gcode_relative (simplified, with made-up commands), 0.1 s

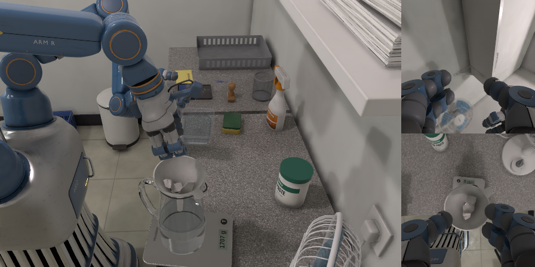R 498 -241 353, 34 -3 -94, -9 -100 -1, 40, tips 0 -32 116, 16 30 117, -15 30 118. L 503 47 300, 79 -33 52, -57 -7 82, 40, tips 0 32 116, 15 -31 118, -15 -30 118. Camera 523 -755 782, 4 77 -63, 100 -5 0

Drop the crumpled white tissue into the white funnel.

T1 G91 G1 X-0.5 Y-0.1 Z5.9 A0.0 B0.0 C0.0 S39.7
T2 G91 G1 X0.0 Y0.0 Z0.0 A0.0 B0.0 C0.0 S40.4
